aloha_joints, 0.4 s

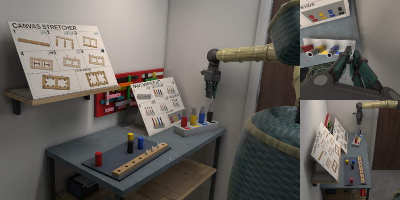R joints 146 49 20 74 -52 -81 20, 771 -633 1003, -1 -1 -100, -34 -94 1, 11. Torso joints 467. Base. Camera -167 715 1368, 71 -65 -25, -66 -75 5
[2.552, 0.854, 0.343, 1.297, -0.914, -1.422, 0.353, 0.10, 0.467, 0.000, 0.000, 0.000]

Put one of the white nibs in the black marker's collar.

[2.550, 0.858, 0.339, 1.306, -0.916, -1.411, 0.356, 0.00, 0.467, 0.000, 0.000, 0.000]
